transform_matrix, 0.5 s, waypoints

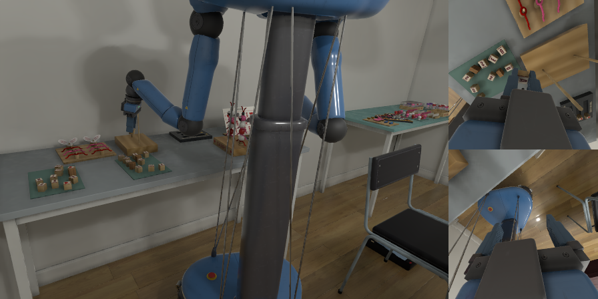R 220 -218 92, 0 1 -100, 0 -100 -1, 94. L 342 493 137, 12 14 -98, 97 -24 9, 23. Base. Camera -972 382 512, 91 -23 -34, -22 -97 6
right matrix: 1.000 0.000 0.001 0.220 0.000 -1.000 0.005 -0.218 0.001 -0.005 -1.000 0.092; gripper: 0.094
left matrix: 0.223 0.967 0.123 0.342 0.961 -0.239 0.136 0.493 0.161 0.088 -0.983 0.137; gripper: 0.023
base: 0.000 0.000 0.000

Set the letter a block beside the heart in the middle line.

right matrix: 1.000 0.000 0.001 0.219 0.000 -1.000 0.002 -0.215 0.001 -0.002 -1.000 0.093
left matrix: -0.001 0.991 0.136 0.455 0.998 -0.007 0.057 0.362 0.057 0.136 -0.989 0.130; gripper: 0.017
